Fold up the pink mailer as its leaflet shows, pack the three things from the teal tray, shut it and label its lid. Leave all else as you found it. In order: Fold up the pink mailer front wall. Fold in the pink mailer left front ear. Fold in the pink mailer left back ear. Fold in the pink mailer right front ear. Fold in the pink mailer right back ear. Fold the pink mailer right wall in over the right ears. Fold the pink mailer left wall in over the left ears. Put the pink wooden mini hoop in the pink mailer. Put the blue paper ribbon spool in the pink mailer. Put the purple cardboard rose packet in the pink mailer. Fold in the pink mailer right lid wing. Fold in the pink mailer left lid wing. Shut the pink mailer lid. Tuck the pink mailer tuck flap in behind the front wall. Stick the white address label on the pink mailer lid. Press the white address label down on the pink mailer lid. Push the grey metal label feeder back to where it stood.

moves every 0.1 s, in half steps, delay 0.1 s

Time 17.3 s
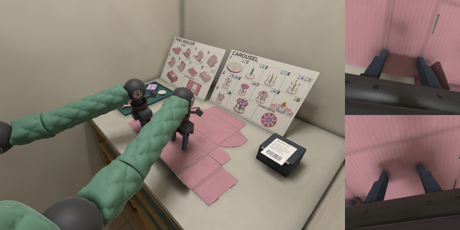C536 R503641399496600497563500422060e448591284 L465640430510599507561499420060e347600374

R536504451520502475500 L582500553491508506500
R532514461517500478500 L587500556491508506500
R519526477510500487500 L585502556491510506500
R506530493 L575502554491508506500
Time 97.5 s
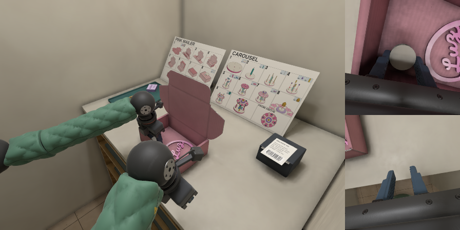C536 R504617327532591528566500425030e436606203 L477641404513598514572501431049e353606353

hold
L498498501500500500510
hold
hold
hold
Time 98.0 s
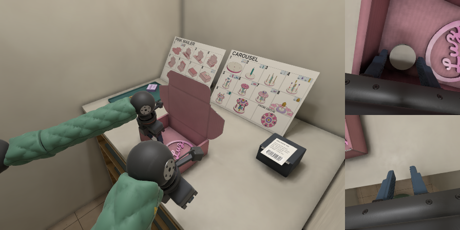C536 R504617327532591528566500425030e436606203 L477641404513598514572501431059e353606353

L497494499
L497466499
L497434499e512494519
L498408501
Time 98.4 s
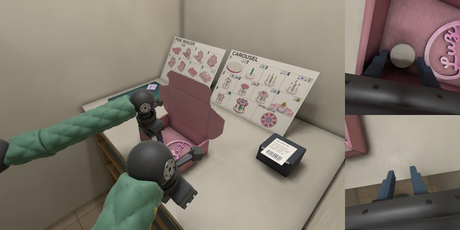C536 R504617327532591528566500425030e436606203 L477634404513598514572501431059e353606354

L494400507499502498500
L483410533503502497500
L468434565505504496500
L456458584506506493500
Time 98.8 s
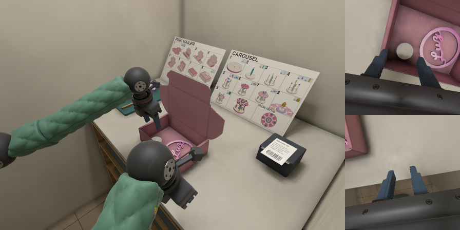C536 R505617327532591528566500425030e436606203 L474617411515598516571500430059e353604361

L450468595507506491500
L451476597508504493500
L455476598508502493500
L461480602506498493500
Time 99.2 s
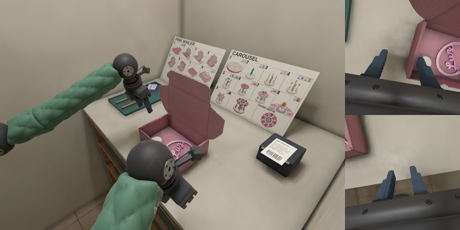C536 R504617327532591528566500425030e436606203 L464612431521596520569500427059e344602371

L466484604506494493500
L477488604505488496500
L482494606506482498500
L490496610504478499500
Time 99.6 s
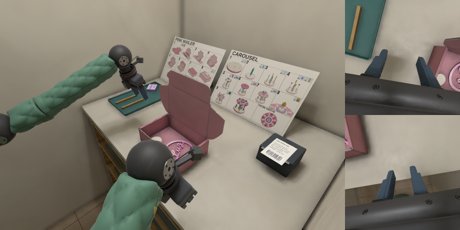C536 R504617327532591528566500425030e436606203 L459610454522594525574500433059e343598380

L496500607504474499500
L501502610502468499500
L504508606502466499500
L507508605502466499500
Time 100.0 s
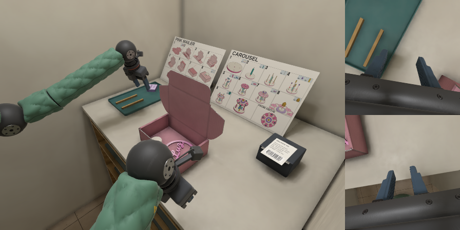C536 R504617328532591528566500425030e436606203 L458611478517594530587500451059e352593388

L507510603502468499500
L505512604502470499500
L505514604500472500500
L506518605501474502500
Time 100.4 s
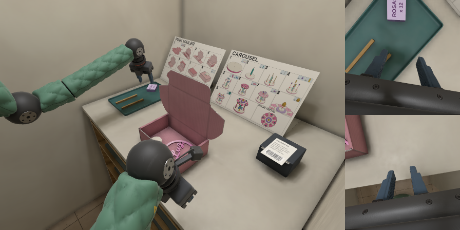C536 R504617327532591528566500425030e436606203 L460615501510594533596500471059e364585396

L505524604503478501500
L504528602502484499500
L502528592502488499500
L502516559502492499500
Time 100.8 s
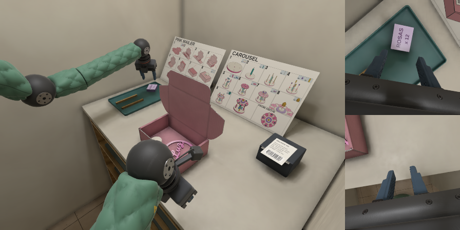C536 R504617328532591528566500425030e436606203 L461622523506594534599500484059e375573407

L501504519
hold
hold
hold
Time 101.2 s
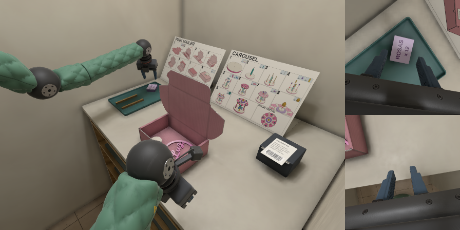C536 R504617327532591528566500425030e436606203 L461623526505594535599500485059e376571409

hold
L501498497
L503498497
L502496495
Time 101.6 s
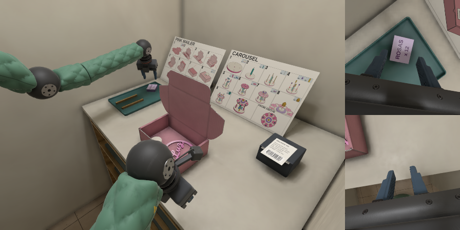C536 R504617328532591528566500425030e436606203 L461623526505594535599500485059e376571409

hold
hold
hold
L500528500500500500512
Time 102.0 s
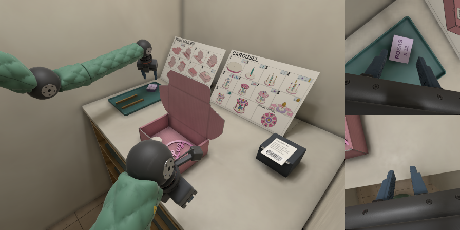C536 R504617327532591528566500425030e436606203 L461623525505594535599500485059e376571409

L500558504
L499564503
L498548501
L499538496
